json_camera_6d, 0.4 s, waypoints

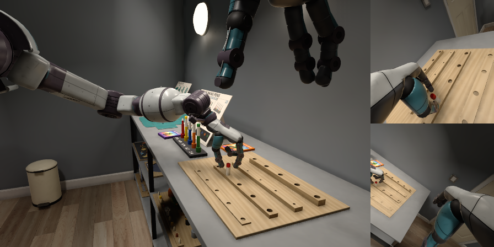R 115 -66 307, 2 97 23, 93 -10 35, 119, tips 21 -14 152, 30 130 154, 6 130 155. L 161 147 871, 5 97 23, -98 0 21, 16, tips 21 -32 153, 23 -83 155, 9 -54 93. Base. Camera 415, -2 -97 -23
{"right": {"position": [0.115, -0.066, 0.307], "rotation": [-0.368, -0.212, 0.905, 0.930, -0.102, 0.354], "gripper": 0.119, "thumb": [0.021, -0.014, 0.152], "index": [0.030, 0.130, 0.154], "middle": [0.006, 0.130, 0.155]}, "left": {"position": [0.161, 0.147, 0.871], "rotation": [-0.205, 0.237, -0.950, -0.977, 0.001, 0.211], "gripper": 0.016, "thumb": [0.021, -0.032, 0.153], "index": [0.023, -0.083, 0.155], "middle": [0.009, -0.054, 0.093]}, "base": [0.000, 0.000, 0.000]}

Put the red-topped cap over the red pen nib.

{"right": {"position": [0.115, -0.065, 0.306], "rotation": [-0.369, -0.211, 0.905, 0.929, -0.100, 0.355], "gripper": 0.119, "thumb": [0.021, -0.014, 0.152], "index": [0.030, 0.130, 0.154], "middle": [0.006, 0.130, 0.155]}, "left": {"position": [0.161, 0.151, 0.872], "rotation": [-0.205, 0.238, -0.950, -0.977, 0.003, 0.211], "gripper": 0.011, "thumb": [0.021, -0.036, 0.153], "index": [0.023, -0.079, 0.155], "middle": [0.009, -0.054, 0.093]}, "base": [0.000, 0.000, 0.000]}
